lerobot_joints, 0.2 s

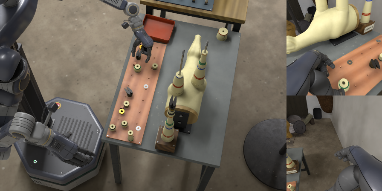R joints 99 42 -48 132 67 -100 41, 351 -336 443, 25 43 -87, 87 -50 0, 96, tips 15 -12 123, 21 106 124, 4 106 125, -13 107 122, -28 104 102. L joints 92 47 -110 70 106 -44 -43, 408 296 89, -12 -49 -86, -97 24 0, 37, tips 15 -11 125, 15 -82 126, 6 -44 74, -10 -40 66, -21 -39 60. Torso joints 679. Base. Camera 685 -826 1847, -11 46 -88, 97 25 1
{"right_j1.pos": 99.2, "right_j2.pos": 42.5, "right_j3.pos": -47.8, "right_j4.pos": 132.2, "right_j5.pos": 67.0, "right_j6.pos": -100.2, "right_j7.pos": 41.5, "right_grip.pos": 100, "right_thumb_x.pos": 14.9, "right_thumb_y.pos": -12.0, "right_thumb_z.pos": 123.1, "right_index_x.pos": 21.1, "right_index_y.pos": 105.6, "right_index_z.pos": 124.2, "right_middle_x.pos": 3.9, "right_middle_y.pos": 106.3, "right_middle_z.pos": 125.3, "right_ring_x.pos": -12.5, "right_ring_y.pos": 106.7, "right_ring_z.pos": 121.6, "right_little_x.pos": -28.1, "right_little_y.pos": 104.4, "right_little_z.pos": 102.2, "left_j1.pos": 91.9, "left_j2.pos": 46.9, "left_j3.pos": -110.0, "left_j4.pos": 69.7, "left_j5.pos": 106.0, "left_j6.pos": -43.8, "left_j7.pos": -42.8, "left_grip.pos": 39, "left_thumb_x.pos": 14.6, "left_thumb_y.pos": -10.8, "left_thumb_z.pos": 124.6, "left_index_x.pos": 14.7, "left_index_y.pos": -82.4, "left_index_z.pos": 125.8, "left_middle_x.pos": 6.3, "left_middle_y.pos": -43.8, "left_middle_z.pos": 74.3, "left_ring_x.pos": -9.8, "left_ring_y.pos": -40.1, "left_ring_z.pos": 66.1, "left_little_x.pos": -21.1, "left_little_y.pos": -39.1, "left_little_z.pos": 59.7, "t1.pos": 678.9, "forward.pos": 0.0, "left.pos": 0.0, "turn_left.pos": 0.0}

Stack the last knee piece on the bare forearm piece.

{"right_j1.pos": 99.3, "right_j2.pos": 42.5, "right_j3.pos": -47.7, "right_j4.pos": 132.3, "right_j5.pos": 67.2, "right_j6.pos": -100.2, "right_j7.pos": 41.5, "right_grip.pos": 100, "right_thumb_x.pos": 14.9, "right_thumb_y.pos": -12.0, "right_thumb_z.pos": 123.1, "right_index_x.pos": 21.1, "right_index_y.pos": 105.6, "right_index_z.pos": 124.3, "right_middle_x.pos": 3.9, "right_middle_y.pos": 106.3, "right_middle_z.pos": 125.3, "right_ring_x.pos": -12.6, "right_ring_y.pos": 106.7, "right_ring_z.pos": 121.6, "right_little_x.pos": -28.2, "right_little_y.pos": 104.3, "right_little_z.pos": 102.2, "left_j1.pos": 91.3, "left_j2.pos": 44.2, "left_j3.pos": -109.5, "left_j4.pos": 65.9, "left_j5.pos": 106.7, "left_j6.pos": -43.9, "left_j7.pos": -47.2, "left_grip.pos": 38, "left_thumb_x.pos": 14.7, "left_thumb_y.pos": -10.2, "left_thumb_z.pos": 124.6, "left_index_x.pos": 14.8, "left_index_y.pos": -82.8, "left_index_z.pos": 125.8, "left_middle_x.pos": 6.3, "left_middle_y.pos": -43.1, "left_middle_z.pos": 73.9, "left_ring_x.pos": -9.8, "left_ring_y.pos": -40.1, "left_ring_z.pos": 65.9, "left_little_x.pos": -21.6, "left_little_y.pos": -39.2, "left_little_z.pos": 59.2, "t1.pos": 678.7, "forward.pos": 0.0, "left.pos": 0.0, "turn_left.pos": 0.0}
